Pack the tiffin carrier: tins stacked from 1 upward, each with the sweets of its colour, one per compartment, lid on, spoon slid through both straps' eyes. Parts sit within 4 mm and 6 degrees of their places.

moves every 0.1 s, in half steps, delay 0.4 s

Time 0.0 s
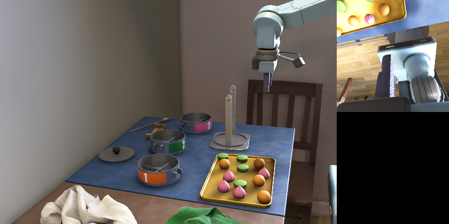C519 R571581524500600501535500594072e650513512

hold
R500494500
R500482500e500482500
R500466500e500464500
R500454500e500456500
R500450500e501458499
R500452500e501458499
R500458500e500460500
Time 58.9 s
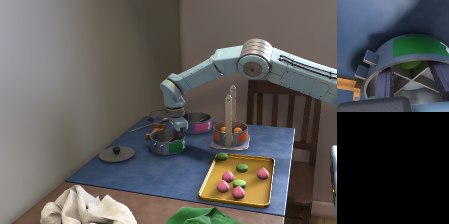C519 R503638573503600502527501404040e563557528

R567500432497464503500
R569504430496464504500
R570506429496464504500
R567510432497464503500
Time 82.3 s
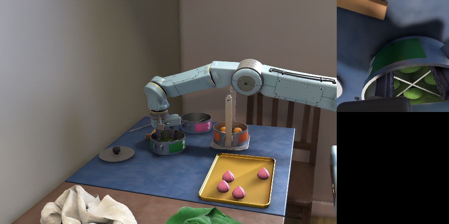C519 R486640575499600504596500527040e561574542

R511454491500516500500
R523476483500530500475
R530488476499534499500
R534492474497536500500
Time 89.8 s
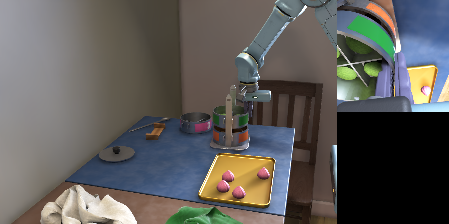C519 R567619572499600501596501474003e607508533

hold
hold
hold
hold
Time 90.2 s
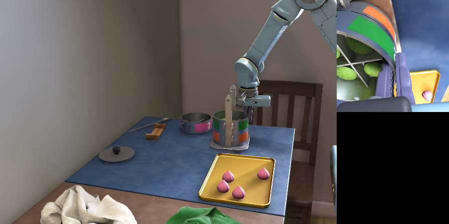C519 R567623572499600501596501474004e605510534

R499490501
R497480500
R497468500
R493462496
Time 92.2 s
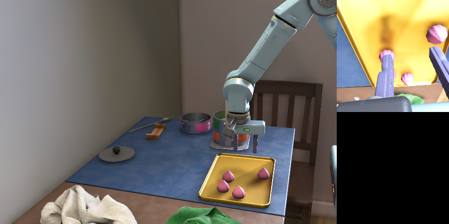C519 R546625509500600501597501478045e599511502

R477518427
R486512452
R494506477
R499502493
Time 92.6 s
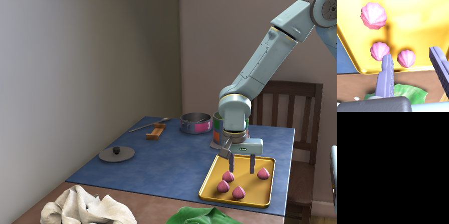C519 R540630487500600501598501479045e594517490

hold
hold
R497512500
R496526501
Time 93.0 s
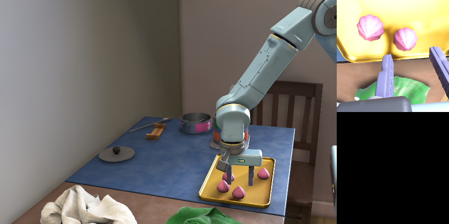C519 R537633478499600500598501480045e592521483

R497536503
R499538501
R504528499
R508518497
R507508499
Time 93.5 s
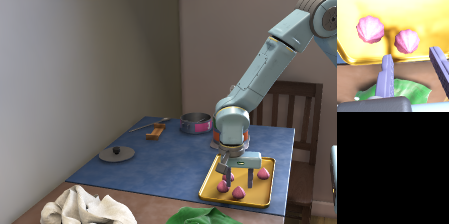C519 R536635478499600500598501480045e590523483

hold
hold
R500498500500500500489
hold
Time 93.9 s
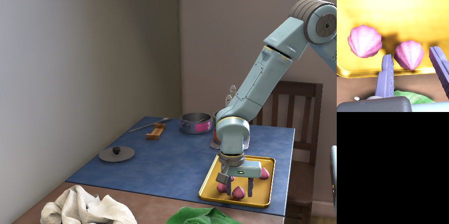C519 R537642478499600500598501480045e587526482

hold
hold
hold
hold
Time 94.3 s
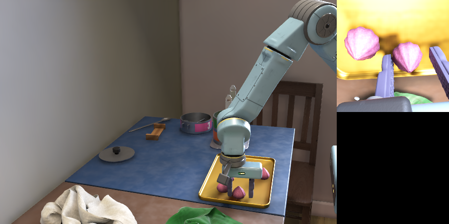C519 R537642478499600500598501480045e587526482

R500482500
R497460503
R486446523500498500500
R473444550501494499500
R464452574500494500500
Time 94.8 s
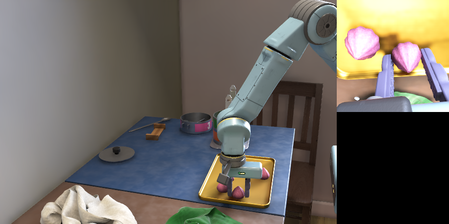C519 R537642478499600500598501480034e587526482

R458466588500494500500
R458478596500494500500
R461484599500492500500
R467488599500492500500
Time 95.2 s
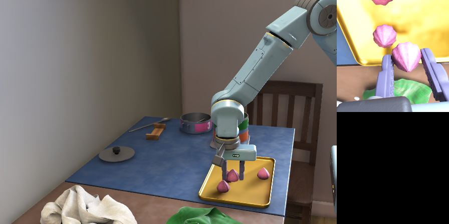C519 R533630485499600501598501483034e591521486

R468492601500494500500
R472494602500494500500
R474496603500494500500
R477496606501494501500
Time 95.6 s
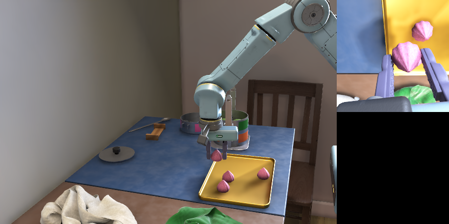C519 R525625507499600500599501488034e587521498

R481498605501494501500
R485498603500492500500
R486500608500492500500
R491502606500494500500
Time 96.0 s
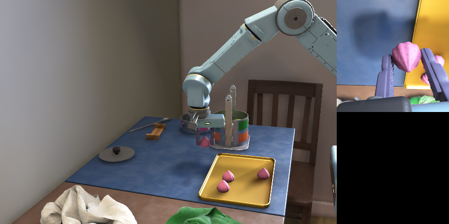C519 R519624526500600500600500492034e583524511

R494502606500494500500
R498504607500494500500
R501504607501494501500
R503506607501494501500
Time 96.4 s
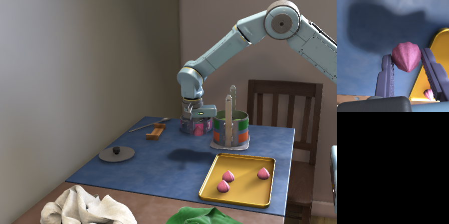C519 R516624553500600501600500498034e580528524

R508508606500492500500
R511510606500492500500
R515510596500494500500
R515510573
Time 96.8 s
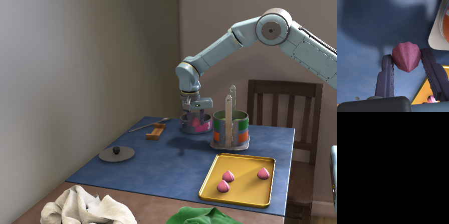C519 R516624576500600501600500503034e578535538

R510508547501498501500
R504504521
hold
hold
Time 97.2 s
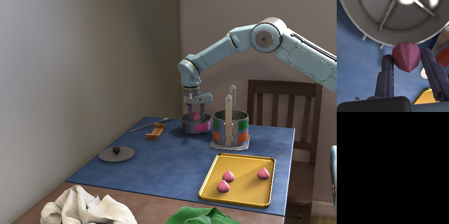C519 R519626599500600500600500508034e579543552

hold
hold
R500510500
R500522503
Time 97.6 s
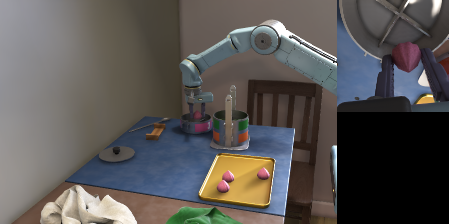C519 R520627603499600501600500509034e579545556

R500542503499500499500
R500554500
R499550499
R500534500
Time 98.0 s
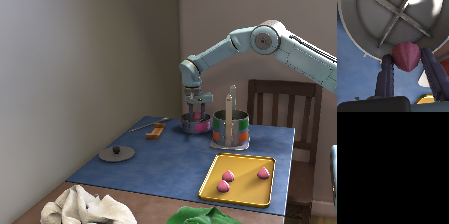C519 R520629603499600501600500509034e579545556

R500518500
R500508500500500500503
hold
hold
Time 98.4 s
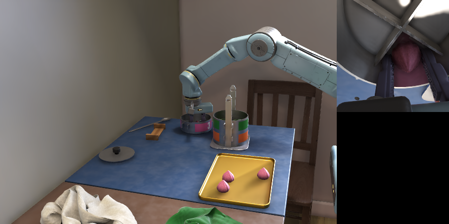C519 R520639603500600501600500509034e577550558

hold
hold
hold
R500486500
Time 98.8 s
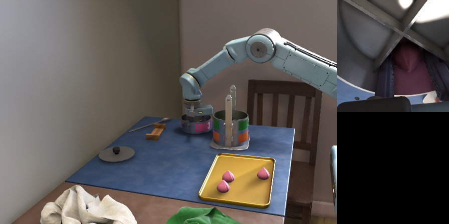C519 R520641603500600501600500509037e576552558

R500470500
R499450499
R496442493
R487456459
R478480422500500500507e497470458
R480494404e494470449
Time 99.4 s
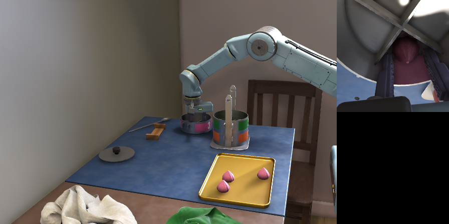C519 R520636603500600501600500509037e577550558

R484498400e494470443
R489500397e495470442
R494500398e498472442
R499500398e501474442
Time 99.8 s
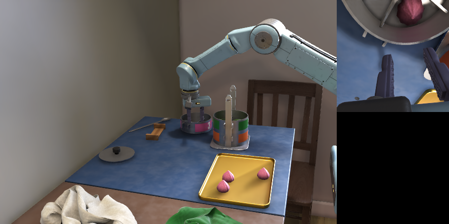C519 R516629591500600501600500509041e578544551

R502502395e502474441
R508502398e505474443
R512502400e508474443
R518502397500502500500e511474443
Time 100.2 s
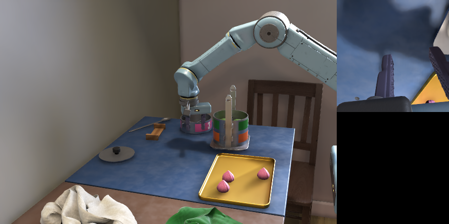C519 R514628569500600501600500509044e577537539

R522504398
R526504402
R529504399
R533504404
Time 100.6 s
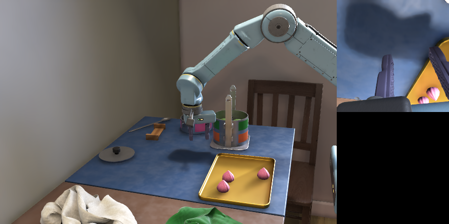C519 R516629546499600501600501509044e578531526

R538506405
R543506411
R545508418
R536508440
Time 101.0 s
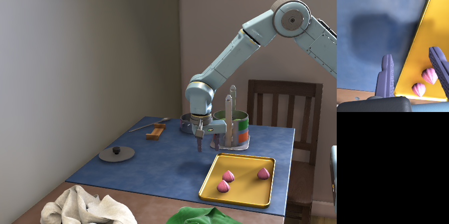C519 R522630524499600501600501508044e582526513

R524508462
R513504482
hold
hold
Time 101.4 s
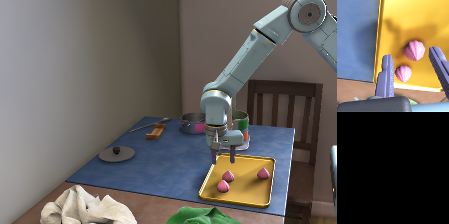C519 R531632505499600501600501508044e586521502

hold
R497514500
R497528500
R497536500
R501538501
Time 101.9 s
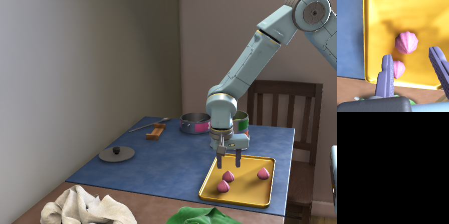C519 R533632501499600501600501508044e588521499

R504530501
R508518500
R506506500
hold
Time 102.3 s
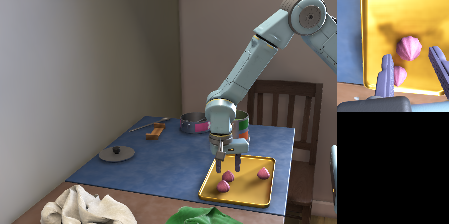C519 R533637501499600501600501508044e585524499

R500500500
R500500500500500500489
hold
hold
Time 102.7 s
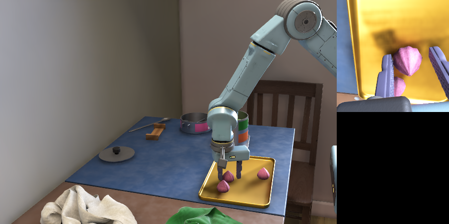C519 R534642501499600500600501508044e583526499

hold
hold
hold
R500480500
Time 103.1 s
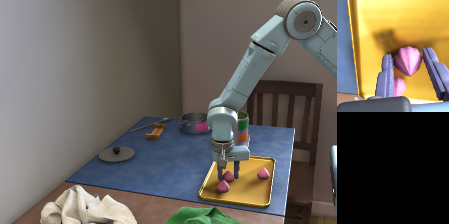C519 R534642501499600500600501508034e583526499

R497462506
R480466537
R461478571
R454484592
R458486596
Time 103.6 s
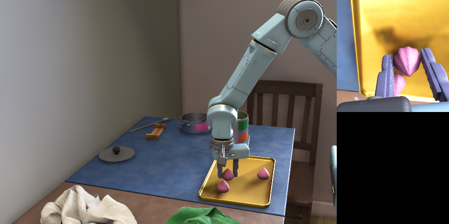C519 R534639502499600500600501508034e584525499

R461490602
R464490608
R468490603
R471490606
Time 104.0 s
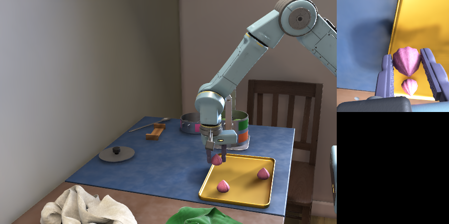C519 R526634517499600501600501508034e583524506

R477492606
R479492609
R482490609
R485492612
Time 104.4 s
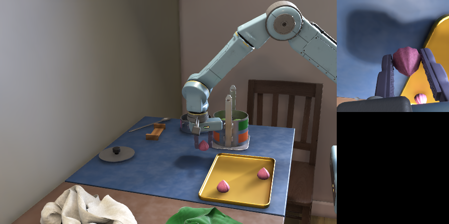C519 R518632541500600501600500508034e579529520

R489492608500498500500
R492492608
R496492612
R501494613
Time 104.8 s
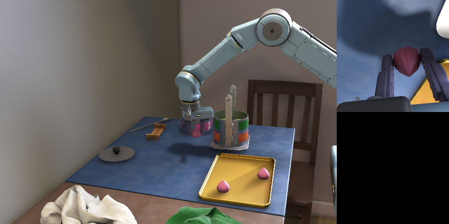C519 R514629565500600501600500508034e577534533

R505496609
R509496607
R512496607
R515498602
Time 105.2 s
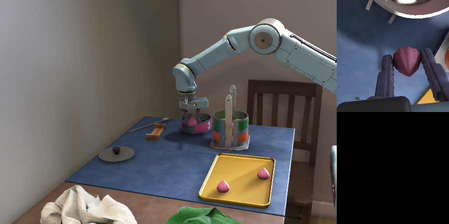C519 R513628587500600501600500509034e576543547

R515502579
R512504551
R507502524
R503502508
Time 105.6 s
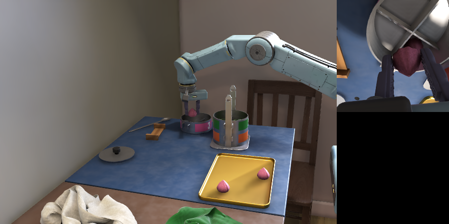C519 R516627613500600501600500509034e577554561

hold
R500500500
hold
R500508497
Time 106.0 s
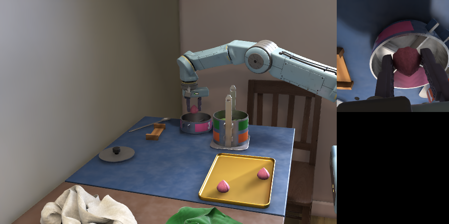C519 R518627623500600501600500509034e578563569

R500522497500498500500
R500544500
R500558500
R500550500
R500534500
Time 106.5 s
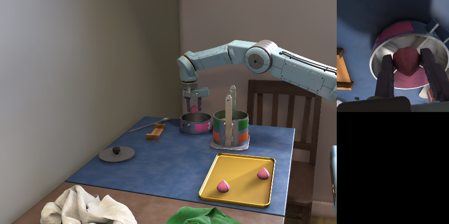C519 R518628623500600501600500509034e578563569

R500518500
R500510500500500500503
hold
hold
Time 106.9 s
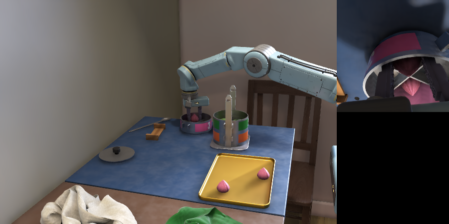C519 R518638623500600501600500510034e577567570

hold
hold
hold
R500486500
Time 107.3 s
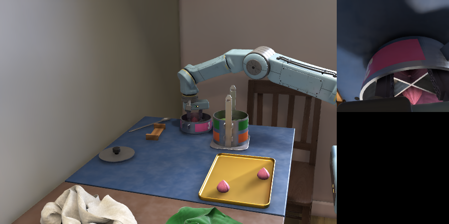C519 R518641623500600501600500510037e577569570

R500470500
R499452499
R496440493
R488456460
R481478422500500500508
R480494401
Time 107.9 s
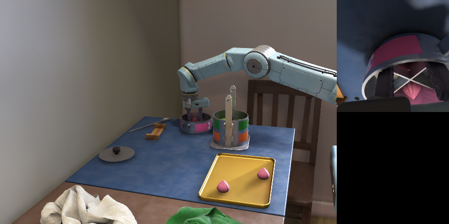C519 R518638623500600501600500510037e577567570

R482496398500498500500e494444443
R484498397e497450443
R488500395e495456442
R491500395e497458441
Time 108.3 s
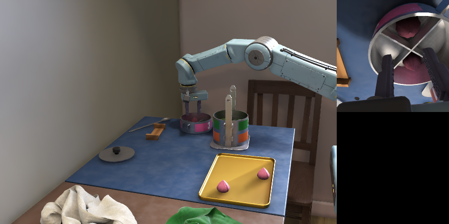C519 R515629614500600501600500510037e576558563

R494500395
R497500395500498500500
R501502397
R502500398
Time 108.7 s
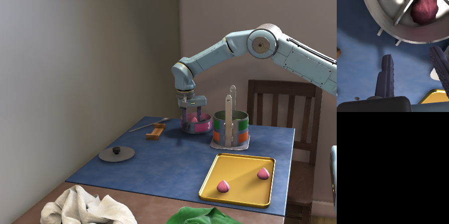C519 R512628591500600501599500511045e575546550

R504500397
R505502395
R508502398500498500500
R512502400
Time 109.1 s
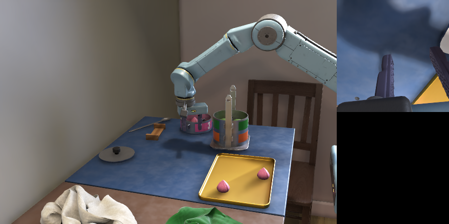C519 R511629568499600501599500512045e575538537

R515502397
R518504399499498499500
R519504398
R522502398
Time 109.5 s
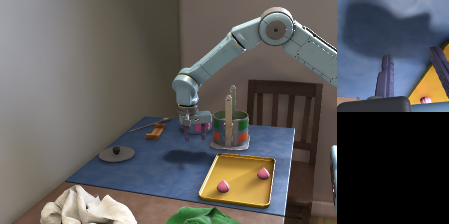C519 R512629546499600501599501512045e577532524

R523504399
R528504401500498500500
R529506402
R532506405
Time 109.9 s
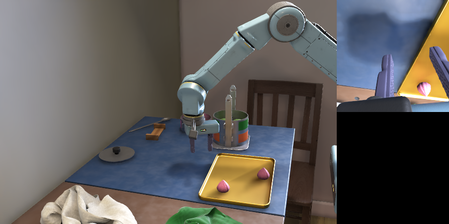C519 R516630523500600501599500513045e579528511

R535506411
R528506432
R520508457
R508506480
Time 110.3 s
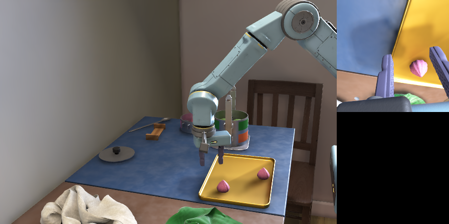C519 R521631501499600501599501514045e582526499

hold
hold
hold
R499512501
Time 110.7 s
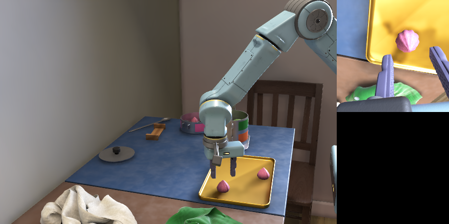C519 R527632486499600501599501514045e586525490

R497526503
R497538503
R499538501
R506530500
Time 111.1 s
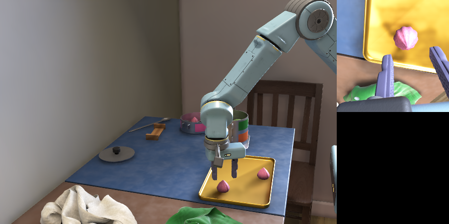C519 R527633485499600500599501514045e586525490

R508516500
R506508500
hold
hold
